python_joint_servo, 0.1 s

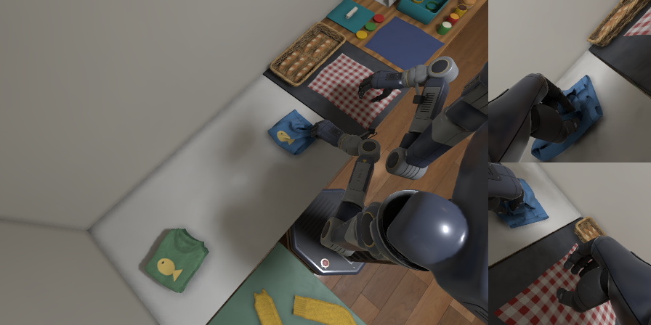R joints 93 -14 -32 126 39 -104 -69, 311 -301 117, 13 5 -99, 93 35 14, 32, tips 15 24 124, 21 70 125, 4 70 125, -13 71 122, -28 73 109. L joints -51 6 -21 83 -63 -74 75, 381 -87 33, 47 11 -87, -88 12 -46, 0, tips 15 -37 123, 16 -58 125, 7 -44 67, -10 -41 59, -22 -40 54. Torso joints 653. Base. Camera 247 420 930, 27 -23 -94, -72 -69 -4
right.servo_j([1.621, -0.238, -0.556, 2.203, 0.676, -1.813, -1.209])
right.gripper.move(0.032)
right.move_thumb(0.015, 0.024, 0.124)
right.move_index(0.021, 0.070, 0.125)
right.move_middle(0.004, 0.070, 0.125)
right.move_ring(-0.013, 0.071, 0.122)
right.move_little(-0.028, 0.073, 0.109)
left.servo_j([-0.892, 0.097, -0.371, 1.451, -1.093, -1.288, 1.303])
left.gripper.move(0.000)
left.move_thumb(0.015, -0.037, 0.123)
left.move_index(0.016, -0.058, 0.125)
left.move_middle(0.007, -0.044, 0.067)
left.move_ring(-0.010, -0.041, 0.059)
left.move_little(-0.022, -0.040, 0.054)
torso.move(0.653)
base.move(0.000, 0.000, 0.000)

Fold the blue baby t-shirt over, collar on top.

right.move_thumb(0.015, 0.023, 0.124)
right.move_index(0.021, 0.071, 0.125)
right.move_middle(0.004, 0.071, 0.125)
left.servo_j([-0.888, 0.102, -0.365, 1.470, -1.055, -1.294, 1.269])
left.gripper.move(0.011)
left.move_thumb(0.015, -0.027, 0.124)
left.move_index(0.015, -0.066, 0.126)
left.move_middle(0.007, -0.044, 0.073)
left.move_ring(-0.010, -0.041, 0.063)
left.move_little(-0.021, -0.039, 0.059)
